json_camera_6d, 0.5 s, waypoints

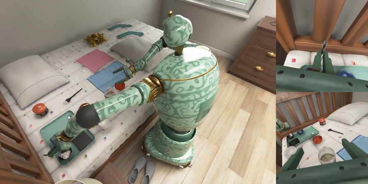R -165 -110 1021, -90 43 3, -32 -72 61, 110. L -486 344 757, -67 74 5, -63 -60 49, 7. Base. Camera 923, 2 -65 -76
{"right": {"position": [-0.165, -0.110, 1.021], "rotation": [-0.280, -0.541, -0.793, -0.323, -0.725, 0.609], "gripper": 0.110}, "left": {"position": [-0.486, 0.344, 0.757], "rotation": [-0.397, -0.296, -0.869, -0.628, -0.603, 0.492], "gripper": 0.007}, "base": [0.000, 0.000, 0.000]}

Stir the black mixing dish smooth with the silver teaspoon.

{"right": {"position": [-0.165, -0.110, 1.021], "rotation": [-0.279, -0.541, -0.793, -0.324, -0.725, 0.608], "gripper": 0.110}, "left": {"position": [-0.482, 0.342, 0.779], "rotation": [-0.571, -0.080, -0.817, -0.625, -0.604, 0.495], "gripper": 0.000}, "base": [0.000, 0.000, 0.000]}
